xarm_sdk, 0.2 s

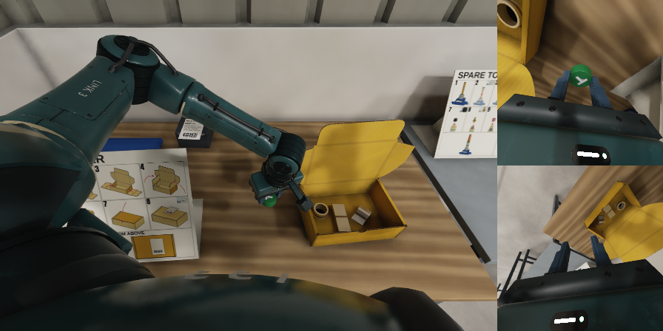R 414 -196 346, 25 12 -96, 2 99 13, 40. L 432 190 123, 14 19 -97, -81 58 0, 38. Base. Head 32 48. Camera 96 42 644, 57 36 -74, 53 -85 0
right.set_servo_cartesian([414.3, -196.2, 346.3, 172.2, 14.5, 176.9])
right.set_gripper_position(308)
left.set_servo_cartesian([431.6, 189.7, 123.3, 179.9, 13.8, -125.6])
left.set_gripper_position(294)
base.move(0.0, 0.0, 0.0)
head.move(32.0, 47.9)

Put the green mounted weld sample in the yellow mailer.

right.set_servo_cartesian([414.3, -196.2, 346.1, 172.2, 14.5, 176.9])
left.set_servo_cartesian([437.9, 135.8, 123.4, 179.9, 13.9, -131.7])
left.set_gripper_position(0)
base.move(0.0, 0.1, 0.0)
head.move(31.9, 47.9)
